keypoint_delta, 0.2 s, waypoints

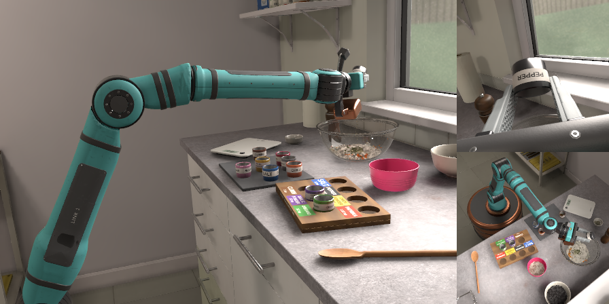R 387 160 1423, 60 3 80, 80 -8 -60, 43. Camera 410, -2 25 97, 100 7 0

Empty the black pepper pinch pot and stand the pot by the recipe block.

R500512499508469494494475502
